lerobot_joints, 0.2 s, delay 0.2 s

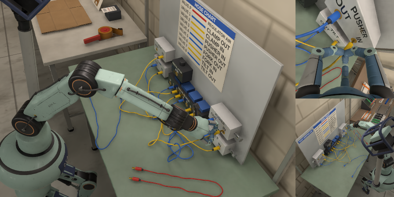R joints 11 33 76 52 28 -8, 730 -56 159, 69 22 -69, 59 -72 36, 1, tips 0 -10 134, 5 3 131, -8 6 135. Torso joints 221. Base. Camera 447 -811 1105, 1 72 -70, 100 -2 0
{"j1.pos": 11.3, "j2.pos": 32.8, "j3.pos": 75.9, "j4.pos": 52.2, "j5.pos": 28.2, "j6.pos": -8.0, "grip.pos": 1, "thumb_x.pos": 0.0, "thumb_y.pos": -9.5, "thumb_z.pos": 133.7, "index_x.pos": 5.4, "index_y.pos": 2.9, "index_z.pos": 130.5, "middle_x.pos": -7.8, "middle_y.pos": 6.4, "middle_z.pos": 134.6, "t1.pos": 220.9, "forward.pos": 0.0, "left.pos": 0.0, "turn_left.pos": 0.0}

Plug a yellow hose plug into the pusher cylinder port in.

{"j1.pos": 11.3, "j2.pos": 34.5, "j3.pos": 73.9, "j4.pos": 51.7, "j5.pos": 28.5, "j6.pos": -7.4, "grip.pos": 0, "thumb_x.pos": 0.0, "thumb_y.pos": -3.5, "thumb_z.pos": 129.6, "index_x.pos": 2.2, "index_y.pos": 0.9, "index_z.pos": 128.4, "middle_x.pos": 0.7, "middle_y.pos": -0.6, "middle_z.pos": 127.6, "t1.pos": 220.9, "forward.pos": 0.0, "left.pos": 0.0, "turn_left.pos": 0.0}
